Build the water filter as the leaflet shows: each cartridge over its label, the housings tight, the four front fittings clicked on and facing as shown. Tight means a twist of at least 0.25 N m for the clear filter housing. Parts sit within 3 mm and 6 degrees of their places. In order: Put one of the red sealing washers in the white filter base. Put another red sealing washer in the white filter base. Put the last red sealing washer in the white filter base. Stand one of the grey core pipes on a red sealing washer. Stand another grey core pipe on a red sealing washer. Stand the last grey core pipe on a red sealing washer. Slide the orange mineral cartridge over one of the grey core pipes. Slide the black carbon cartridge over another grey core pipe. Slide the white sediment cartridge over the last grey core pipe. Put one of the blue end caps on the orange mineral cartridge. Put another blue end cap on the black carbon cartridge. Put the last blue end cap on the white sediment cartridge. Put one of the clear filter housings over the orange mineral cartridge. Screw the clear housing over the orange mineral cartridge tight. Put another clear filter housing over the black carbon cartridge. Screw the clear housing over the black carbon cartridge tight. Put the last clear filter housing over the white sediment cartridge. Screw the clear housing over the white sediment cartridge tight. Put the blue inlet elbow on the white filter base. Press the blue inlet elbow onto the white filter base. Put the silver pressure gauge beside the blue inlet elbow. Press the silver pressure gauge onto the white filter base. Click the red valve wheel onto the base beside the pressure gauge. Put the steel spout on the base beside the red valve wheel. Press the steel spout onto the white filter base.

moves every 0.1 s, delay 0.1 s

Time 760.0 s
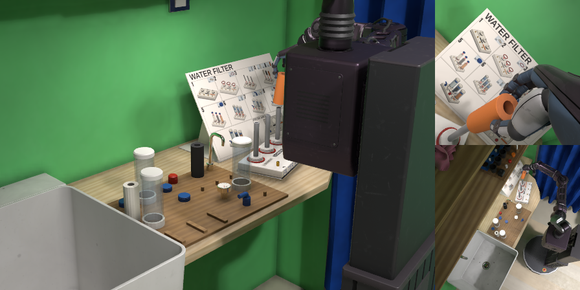C521 R552619705487599509419484557031t513517604i521560605m504561605r491534548l482534543e610576632

hold
hold
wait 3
R499504498
R500509497
R500510497
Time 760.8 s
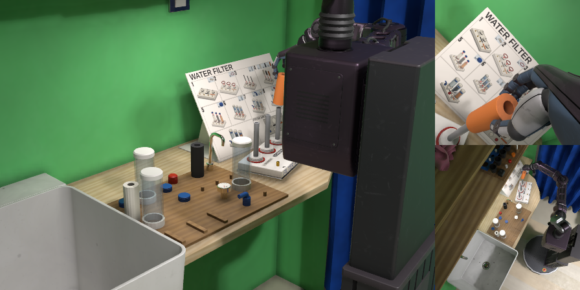C521 R551620705487599509419484557031t513517604i521560605m504561605r491534548l482534543e610576632

R500507498
R498503499
R496501501500500499500
R494500503497500496500
R492501504495500493500
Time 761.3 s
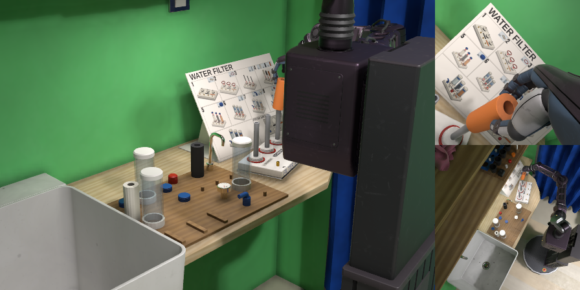C521 R551624706488599509419485557031t513517604i521560605m504561605r491534548l482534543e608576633

R491502504494500491500
R492505503494500491500
R495515501
R498527500
R501538499
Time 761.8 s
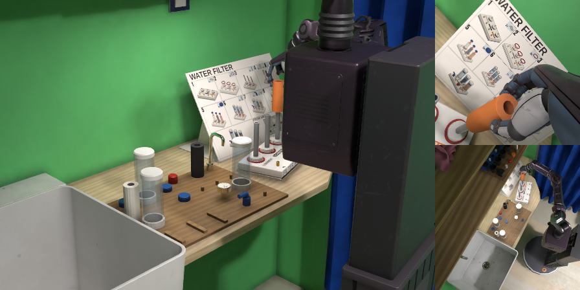C521 R548628707500600500418500557031t513517604i521560605m504561605r491534548l482534543e598576637

R501541499
R500537498
R499530498
R499523498
R500517499
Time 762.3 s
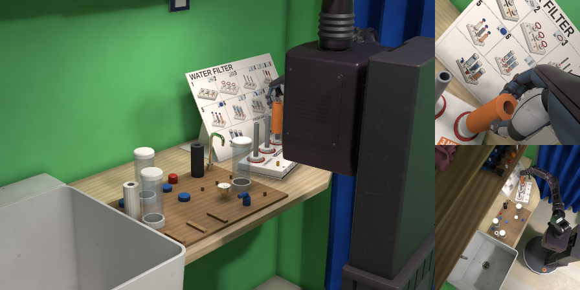C521 R548645708500600500418500557031t513517604i521560605m504561605r491534548l482534543e595582638

R500509498
R500503498
hold
hold
Rt501517496i498491498m501492498r500501500l500501500
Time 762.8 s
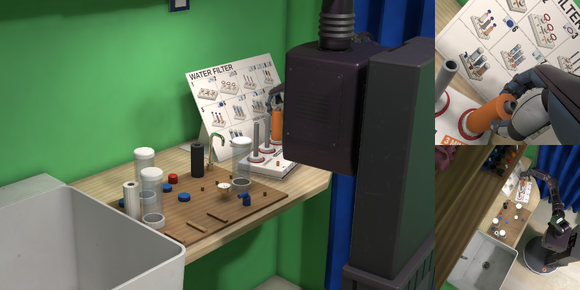C521 R548650707500600500418500558031t513517604i521560605m504561605r491534548l482534543e593584638

Rt500506499i499497499m500497499
R499499499t500499500i500501500m500501500r500499500l500499500
Rt500497500i501503500m499503500r500499500l500499500
Rt500496500i501505500m500505500
Rt500490500i500512500m500511500r500500503l500500503
Ri499509500m501508500
Rt500495500r500500506l501499505
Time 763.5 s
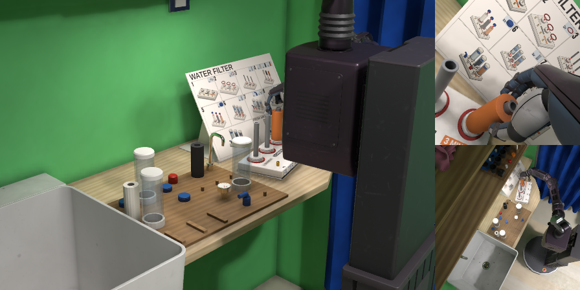C521 R548650708500600500418500557043t513511604i521566605m505567605r492534548l482534544e593584638

hold
Rl501499503
Rr500500502
Rl500500501
R500496498
R498485497
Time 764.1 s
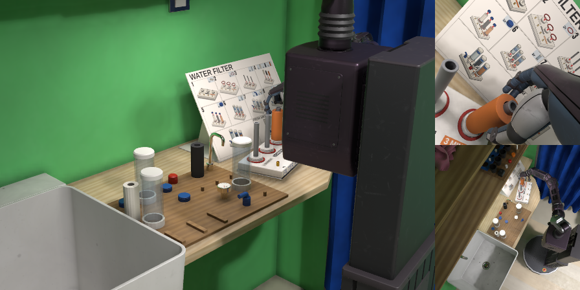C521 R548650708500600500418500557053t513506604i520572605m505572605r492534555l482532549e593584638

R494474494500499499500e508485498
R481471483500497499500e511482497
R467475471500495500500e510484499
R458479463500493500500
R455481462500493500500
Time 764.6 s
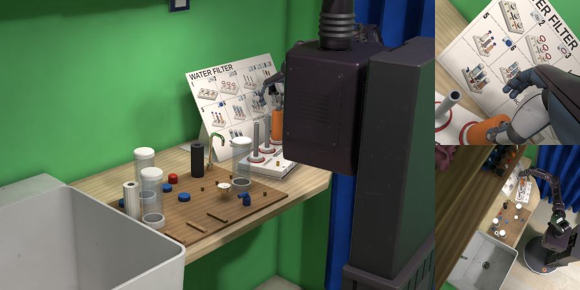C521 R539639700500600501416500553053t513506604i520572605m505572605r492534555l482532550e597577637

R455485462499493500500
R454488461499493501500
R454493461500492500500e485492503
R453497461500492500500e479493505
R454503461500492500500e475494505
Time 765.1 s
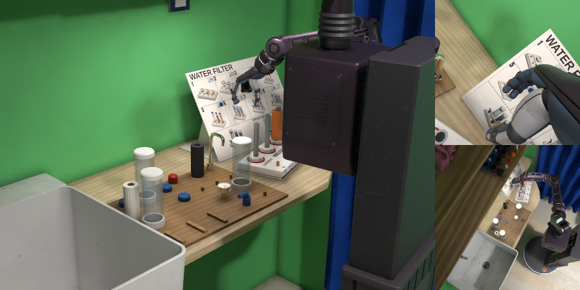C521 R519633684500600501410500544053t513506604i520572605m505572605r492534555l482532550e594574638

R454508461499493501500e471496505
R455512462500493501500
R455514462500493500500
R457518463500493500500
R460520466500493500500
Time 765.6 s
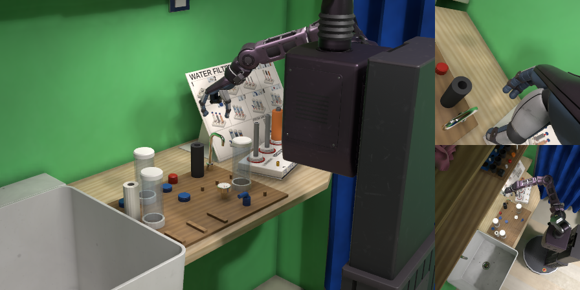C521 R494639663501600500405500531053t513506604i520572605m505572605r492534555l482532550e575572640

R472524475500495501500
R486524486
R496517495
hold
R500500499500500500500
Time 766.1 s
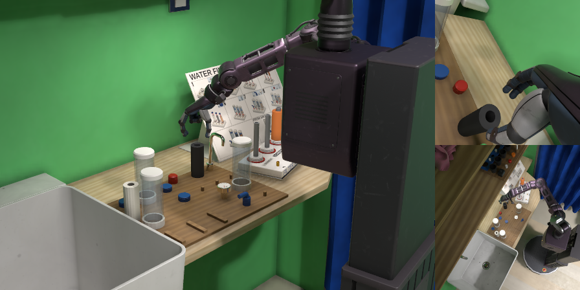C521 R484649655500600500403500526053t513506604i520572605m505572605r492534555l482532550e567577640

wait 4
R501499499
hold
R501499499
hold
hold
hold
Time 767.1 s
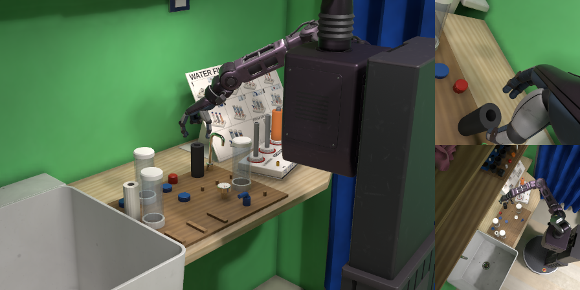C521 R485649655500600500403500526053t513506604i520572605m505572605r492534555l482532550e567577640

R501507498e499501500
R501515498e495503500
R501519498e494507499
R501517499
R501515499
R500514498
